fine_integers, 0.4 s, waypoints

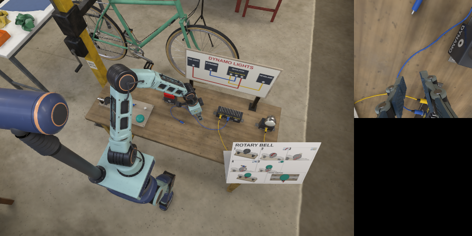R 438 -260 975, 14 -24 -96, 84 54 -1, 28. Base. Camera -160 -368 2066, 44 19 -88, 33 -94 -4
43779,-25964,97519,13891,25392,-2127,2846,0,0,0

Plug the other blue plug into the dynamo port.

43011,-17353,95718,19621,21583,-3019,2849,18,-3,5
